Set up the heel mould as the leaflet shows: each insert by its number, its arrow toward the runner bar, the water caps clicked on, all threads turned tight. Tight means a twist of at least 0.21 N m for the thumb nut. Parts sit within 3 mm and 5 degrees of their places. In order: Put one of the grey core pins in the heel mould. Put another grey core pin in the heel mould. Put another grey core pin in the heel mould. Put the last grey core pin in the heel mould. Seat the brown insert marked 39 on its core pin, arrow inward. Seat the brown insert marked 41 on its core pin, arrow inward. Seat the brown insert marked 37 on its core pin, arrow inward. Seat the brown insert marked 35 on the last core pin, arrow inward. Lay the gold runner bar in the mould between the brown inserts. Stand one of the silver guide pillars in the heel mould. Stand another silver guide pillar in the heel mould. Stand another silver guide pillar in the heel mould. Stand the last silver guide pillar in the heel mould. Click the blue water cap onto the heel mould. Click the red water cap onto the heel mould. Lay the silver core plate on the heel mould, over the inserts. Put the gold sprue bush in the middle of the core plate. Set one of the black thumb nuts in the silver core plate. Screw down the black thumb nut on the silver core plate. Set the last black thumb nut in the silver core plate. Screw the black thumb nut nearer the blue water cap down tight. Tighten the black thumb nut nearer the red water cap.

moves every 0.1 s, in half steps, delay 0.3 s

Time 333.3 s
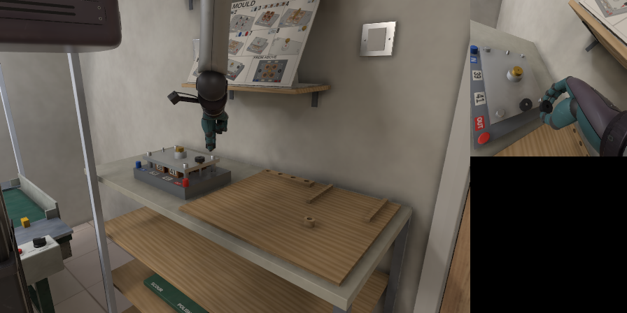C517 R479555481498599515491485598023t515526624i524564625m506564625r490543556l478542551e494422432

R384498581500442500500e459526544
R385498582500442500500e439524556
R388500579500444500500e412522570
R400506570500450500500e402524571
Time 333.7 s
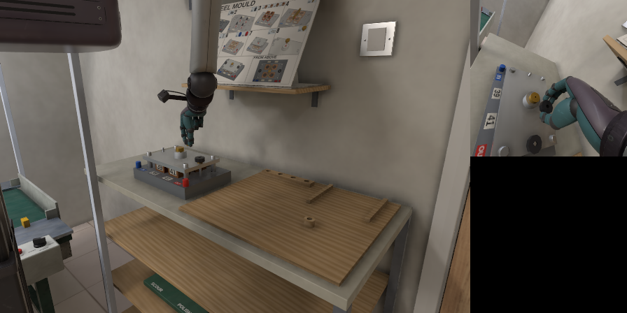C517 R460555494494599513460486590023t515526624i524564625m506564625r490543556l478542551e489424438

R418516554500460500500e411530560
R447522533500474500500
R473526514
R490520503
